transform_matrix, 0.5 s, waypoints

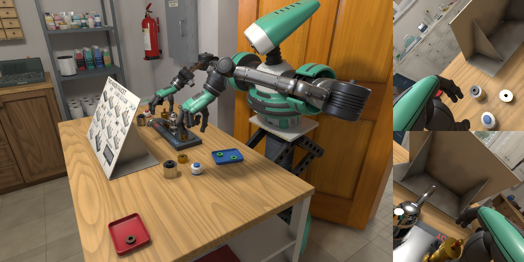R 501 -281 84, 26 0 -97, 96 -4 26, 71, tips 15 3 124, 24 89 125, 6 90 125, -10 40 66, -21 39 60. L 555 148 172, 0 0 -100, -97 26 0, 40, tips 15 -19 124, 24 -74 125, 7 -74 125, -10 -40 66, -21 -39 59. Base. Camera 904 801 519, -43 -79 -43, -87 49 -3
right matrix: 0.041 0.965 0.261 0.501 0.999 -0.043 -0.001 -0.281 0.011 0.261 -0.965 0.084; gripper: 0.071; thumb: 0.015 0.003 0.124; index: 0.024 0.089 0.125; middle: 0.006 0.090 0.125; ring: -0.010 0.040 0.066; little: -0.021 0.039 0.060
left matrix: -0.255 -0.967 0.002 0.555 -0.967 0.255 -0.003 0.148 0.003 -0.003 -1.000 0.172; gripper: 0.040; thumb: 0.015 -0.019 0.124; index: 0.024 -0.074 0.125; middle: 0.007 -0.074 0.125; ring: -0.010 -0.040 0.066; little: -0.021 -0.039 0.059
base: 0.000 0.000 0.000

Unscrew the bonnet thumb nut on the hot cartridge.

right matrix: 0.042 0.980 0.196 0.493 0.999 -0.042 -0.001 -0.281 0.007 0.196 -0.981 0.079; gripper: 0.063; thumb: 0.015 0.005 0.124; index: 0.024 0.084 0.125; middle: 0.006 0.079 0.125; ring: -0.010 0.041 0.066
left matrix: -0.255 -0.967 0.002 0.556 -0.967 0.255 -0.004 0.148 0.003 -0.003 -1.000 0.172; index: 0.024 -0.075 0.125; middle: 0.007 -0.075 0.125
